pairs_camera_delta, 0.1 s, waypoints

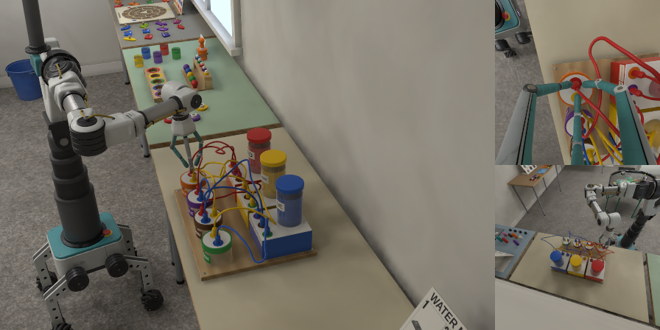R -200 1 2026, 12 81 57, 94 10 -34, 24, tips 0 -19 200, 16 9 200, -16 9 200. Base. Camera 1224, -3 -84 -54

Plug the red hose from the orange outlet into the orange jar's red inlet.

position x=-2 y=-3 z=-1 rotation rx=-2.3 ry=-2.5 rz=+4.1 grip=-7 thumb thumb_x=+0 thumb_y=+3 thumb_z=+0 index index_x=-4 index_y=-2 index_z=-1 middle middle_x=+3 middle_y=-2 middle_z=+0 | base forward=+0 left=+0 turn_left=+0.0
